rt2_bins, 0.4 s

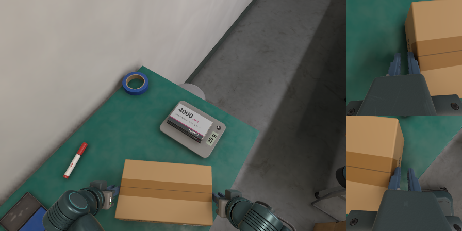R 530 133 855, 39 5 -92, -19 -97 -13, 13. L 609 438 855, 32 -24 -92, -30 -94 14, 13. Camera 460 313 1545, 47 -13 -87, -19 -98 4

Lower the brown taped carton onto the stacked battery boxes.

0 128 127 163 128 127 127 204 128 128 163 128 127 128 205
